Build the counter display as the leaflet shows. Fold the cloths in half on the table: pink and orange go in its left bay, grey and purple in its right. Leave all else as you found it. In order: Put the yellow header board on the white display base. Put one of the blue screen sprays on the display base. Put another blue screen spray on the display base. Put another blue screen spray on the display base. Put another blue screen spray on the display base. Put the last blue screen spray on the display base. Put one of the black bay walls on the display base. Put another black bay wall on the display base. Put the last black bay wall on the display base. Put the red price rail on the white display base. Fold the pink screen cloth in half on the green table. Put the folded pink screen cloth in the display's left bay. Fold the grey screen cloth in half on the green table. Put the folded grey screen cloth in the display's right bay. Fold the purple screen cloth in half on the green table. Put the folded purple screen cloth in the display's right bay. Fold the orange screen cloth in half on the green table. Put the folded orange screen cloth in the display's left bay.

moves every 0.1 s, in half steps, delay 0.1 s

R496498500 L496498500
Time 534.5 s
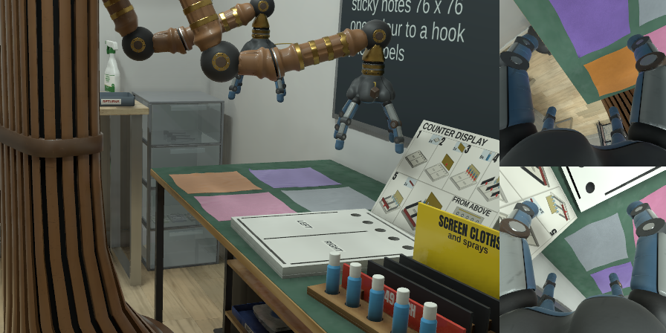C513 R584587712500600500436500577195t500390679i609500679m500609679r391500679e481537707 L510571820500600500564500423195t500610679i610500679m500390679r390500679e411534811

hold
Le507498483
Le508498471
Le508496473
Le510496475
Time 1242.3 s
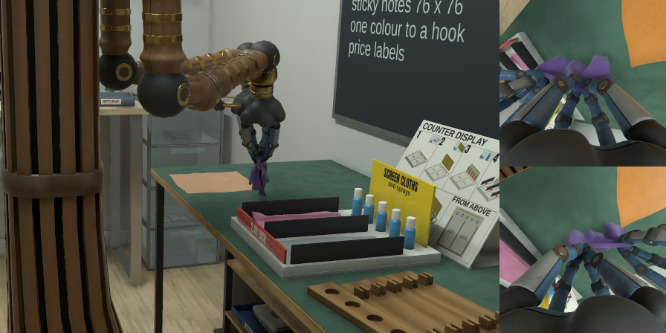C513 R511599711500596529569480569000t500491681i508501683m498510683r487503681e458545602 L510601740512593464432534565001t500509681i512501681m500488682r488496683e414546710

R522490498504486500500 L510480501501484512500
R522492500504484500500 L508484501499484508500
R522492500502484500500 L506490502500486506500
R520494500502488500500 L506492502500488506500
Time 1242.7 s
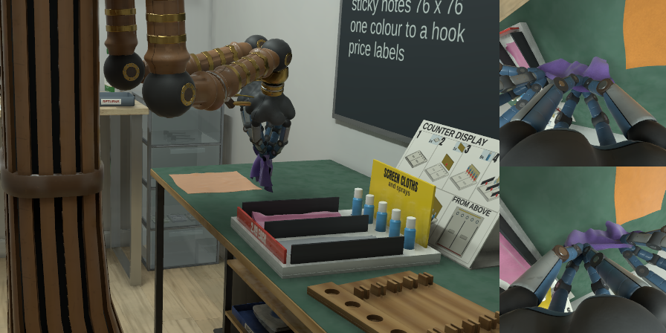C513 R516597711496594532562477575000t500491681i508502683m498510683r487503681e461545603 L512597741508594467422527557001t500509681i512501681m500488682r488496683e418545711

R516496499502490500500 L506494500498490504500
R512496499502492500500 L504494500498492502500
R510496499500494500500 L502496500500494502500
R504498498500498500500 L500496500
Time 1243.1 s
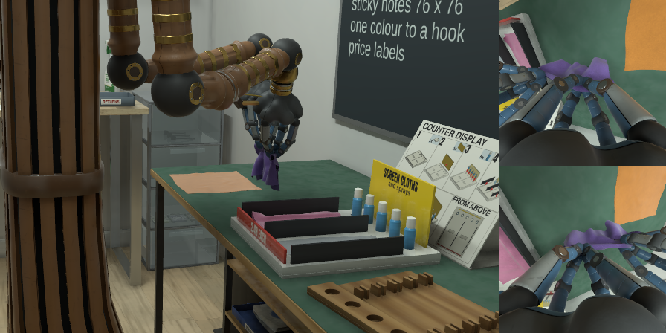C513 R520596712493594534555476580000t500491681i508502683m498510683r487503681e465545604 L514596741508594466417525550001t500509681i512501681m500488682r488496683e420545712

hold
R498500496 L498498500
hold
hold
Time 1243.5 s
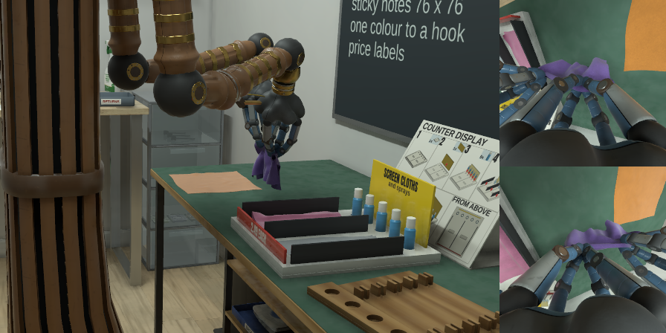C513 R520596712493594534554476580000t500491681i508502683m498510683r487503681e466545604 L514596741507594467416524549001t500509681i512501681m500488682r488496683e420545712

hold
hold
hold
hold
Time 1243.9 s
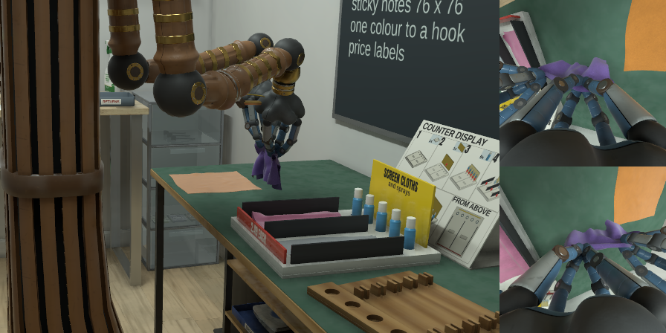C513 R520596712493594534554475580000t500491681i508502683m498510683r487503681e466545604 L514596741507594467416524549001t500509681i512501681m500488682r488496683e420545712

hold
R504500498 L502498500
R510500501498498500500 L508498503502498500500
R516498501 L514498503504498500500
R522498504498498500500 L518498505504498500500
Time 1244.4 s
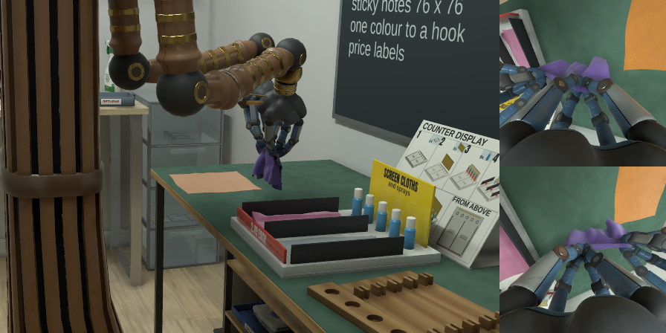C513 R523596713492594533554476581000t500491681i508502683m498510683r487503681e468545605 L516596742508594468416523549001t500509681i512501681m500488682r488496683e421545712

R528500506498496500500 L522498506504496500500
R531500508498496498500 L527500508504496500500
R539500509498496498500 L533500509506494502500
R543500511498494500500 L535498509508494503500
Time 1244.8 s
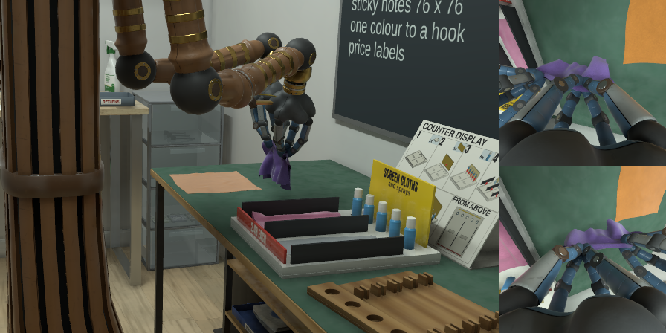C513 R529596714492595532551477583000t500491681i508502683m498510683r487503681e474544607 L521596743508595471414521547001t500509681i512501681m500488682r488496683e425545713

R545500511498494500500 L537498511508494501500
R545500511498494500500e559484514 L539500511508494501500
R547500514498494498500 L541500511508494501500
R553500514498496498500 L541500511508494503500
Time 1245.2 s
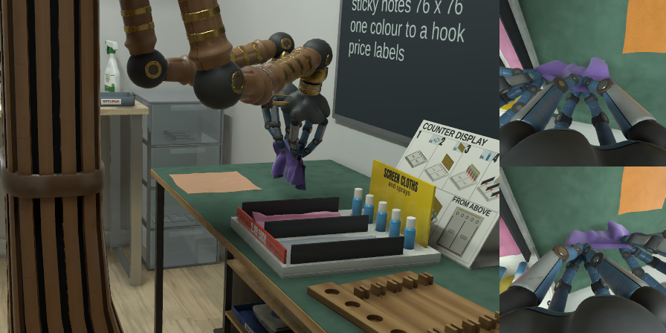C513 R539596718490595530547478585000t500491681i508502683m498510683r487503681e485541610 L530597746507597476412517544001t500509681i512501681m500488682r488496683e432544715

R553502514500496500500 L545502513508494503500
R551506514500496500500 L543504511508494501500
R537510509500496500500 L531508508506496500500
R520512504500496498500 L516512503506496500500
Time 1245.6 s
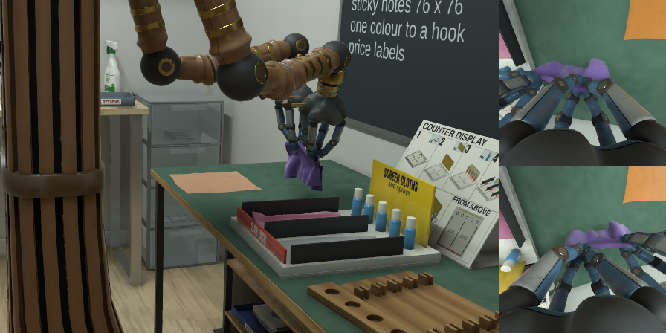C513 R550598721489595529544479587000t500491681i508502683m498510683r487503681e497536615 L540598749506598482410513541001t500509681i512501681m500488682r488496683e441542718

R500526498 L496526498
R483540491 L481538493
R473540488 L473538488
R469534486500500500500 L469534486
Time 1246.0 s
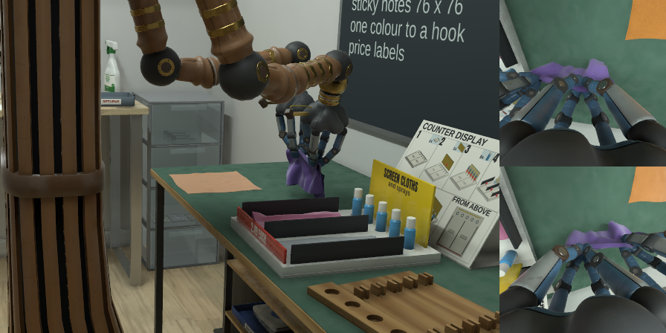C513 R550604721489595529543478588000t500491681i508502683m498510683r487503681e498536615 L539605749506598484409512540001t500509681i512501681m500488682r488496683e440542717

R465530483 L463530485
R459528481 L459526485
R459526483 L459524483
R461524483 L459524483
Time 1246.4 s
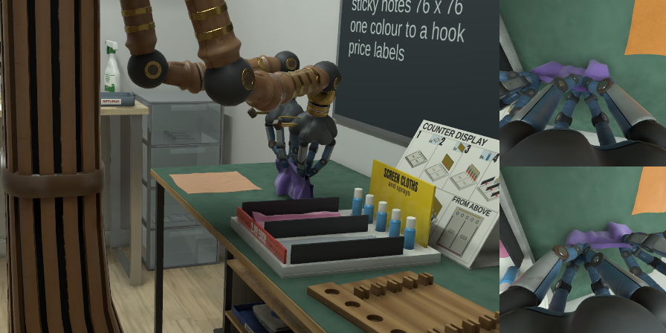C513 R542611718489595529542478588000t500491681i508502683m498510683r487503681e490539612 L531612746506598484409512540001t500509681i512501681m500488682r488496683e432544715

R461524481 L459524485
R461522483 L461522485
R459522483 L461522483
R459524481 L459522483
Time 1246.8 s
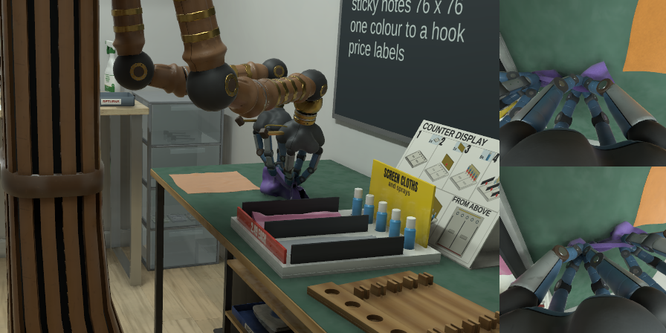C513 R533616715489595529543478588000t500491681i508502683m498510683r487503681e482542609 L523617742506598484409513540001t500509681i512501681m500488682r488496683e424545712

R461522483 L459520483
R461520483 L459520483
R459522481 L459522483
R461522481 L461520485
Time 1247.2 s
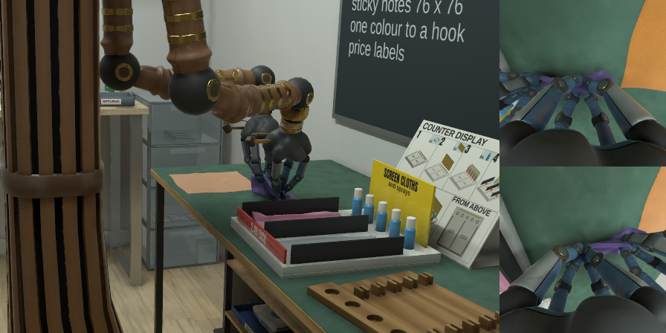C513 R524622711489595529543478588000t500491681i508502683m498510683r487503681e473544606 L514622739506598484409512540001t500509681i512501681m500488682r488496683e415546709

R465518485 L465516485
R469514486 L467514485
R473512486 L473512488
R477510488 L479510490
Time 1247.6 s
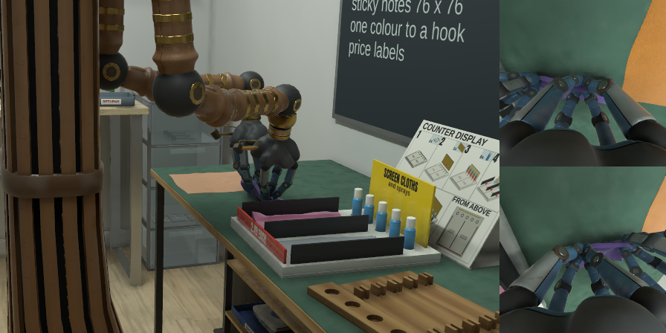C513 R517626708489595529542478588000t500491681i508502683m498510683r487503681e465545604 L506626736506598484409512540001t500509681i512501681m500488682r488496683e407545706

R484506493 L484506493
R488506495 L486504495
R494502496
hold
